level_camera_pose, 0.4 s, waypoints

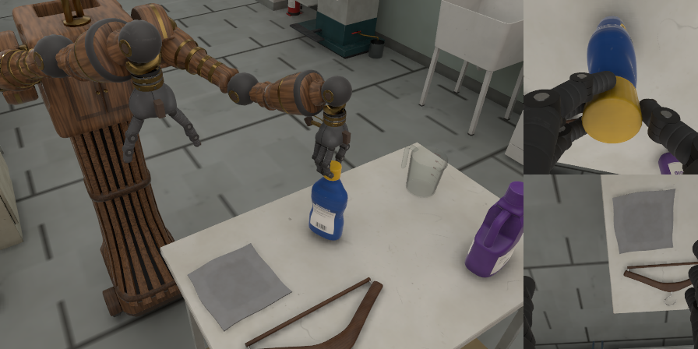R -228 555 773, 0 100 0, 87 0 50, 126, tips 0 -75 145, 23 74 147, 0 74 147, -23 74 147. L 181 777 968, 1 100 -4, 75 2 66, 41, tips 0 32 144, 23 -5 147, 0 -27 147, -23 -23 146. Camera 1049, -1 64 77, 100 2 0
R443639443500600500587500550126t500500500i500500500m500500500r500500500 L545694492501600496575502566041t500500500i500500500m500500500r500500500

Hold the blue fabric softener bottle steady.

R442639443500600500587500549126 L545693492502600496575502566026t500470489i500506497m500521493r500521492
